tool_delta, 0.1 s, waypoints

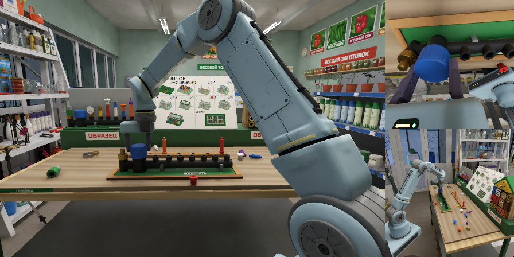R -153 184 656, 0 100 0, 98 -1 18, 52. Base. Camera 288, 0 18 98, 100 0 0

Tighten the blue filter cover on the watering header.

R487497500500500562490 B500500500
